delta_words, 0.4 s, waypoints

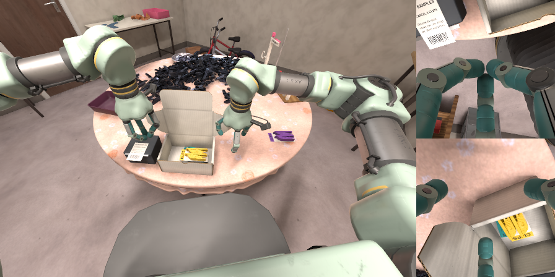R 92 413 370, 0 100 7, -88 3 -47, 82, tips 0 -49 146, 43 24 146, -42 24 146. L -199 350 330, 0 100 0, 99 0 14, 4, tips 0 10 147, 8 -5 146, -9 -5 146. Base. Head -8 48. Camera 578, 0 75 66, 100 0 0

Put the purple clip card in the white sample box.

R right 150 down 1 away 52 ccw 1 close 1t500501500i500500500m500500500 L right 1 close 1t500500499i500500500m500500500 B500500500
